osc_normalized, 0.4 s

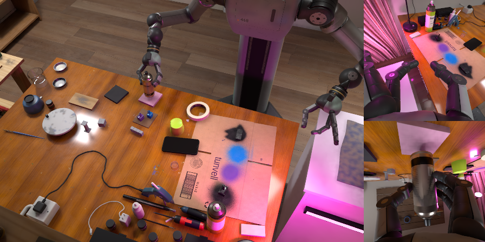R 416 -424 107, 82 17 -54, -19 98 1, 46, tips 0 -33 144, 23 26 147, 0 31 147, -23 29 147. L 515 318 220, 79 -37 -50, -43 -90 -1, 24, tips 0 22 145, 23 -103 129, 0 -20 147, -23 -103 129. Camera 1323 185 1217, -54 -27 -80, -38 92 -5

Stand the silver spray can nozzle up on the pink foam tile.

[0.011, -0.007, -0.128, 0.000, 0.000, 0.000, 0.51, 0.000, 0.000, 0.000, 0.000, 0.000, 0.000, 0.000, 0.000, 0.000, 0.000, 0.000, 0.000, 0.000, 0.000, 0.000, 0.000, 0.000, 0.000, 0.61, 0.000, 0.000, 0.000, 0.000, 0.000, 0.000, 0.000, 0.000, 0.000, 0.000, 0.000, 0.000]
